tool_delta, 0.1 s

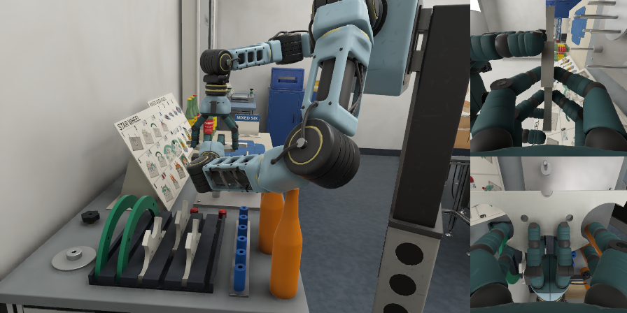R -48 229 900, 1 100 -1, 100 -1 -6, 100, tips 19 -58 132, 19 59 132, -19 59 132, -19 -59 132. L -47 246 913, 5 -2 100, 0 100 2, 3, tips 19 10 129, 19 -10 130, -19 -10 130, -19 10 130. Base. Camera 426, 1 29 96, 100 -4 0

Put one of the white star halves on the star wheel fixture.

R500500509500500500485t500507500i500493500m500493500r500507500 L500500500500500500497t500478487i500536474m500537474r500464474 B500500500
